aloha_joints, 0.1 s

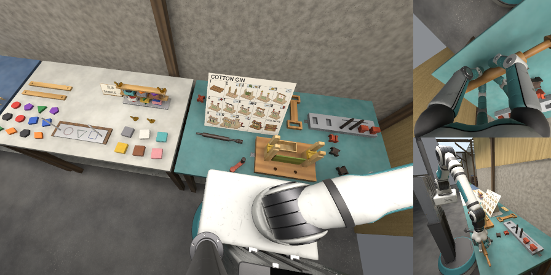R joints 68 52 93 0 35 -69, 267 -528 888, 0 0 -100, 100 0 0, 32, tips 0 -7 147, 29 -8 146, 18 27 148, -18 26 148, -29 -9 146. Torso joints 798. Base. Camera 2 192 1724, 43 7 -90, 16 -99 0
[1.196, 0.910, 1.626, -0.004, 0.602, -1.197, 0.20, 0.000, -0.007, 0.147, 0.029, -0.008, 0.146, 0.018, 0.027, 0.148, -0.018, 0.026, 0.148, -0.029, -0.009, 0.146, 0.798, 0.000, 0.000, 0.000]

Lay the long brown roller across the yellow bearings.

[1.182, 0.779, 1.745, -0.003, 0.616, -1.184, 0.10, 0.000, 0.007, 0.139, 0.030, -0.006, 0.146, 0.015, 0.014, 0.143, -0.017, 0.012, 0.143, -0.030, -0.006, 0.146, 0.799, 0.000, 0.000, 0.000]
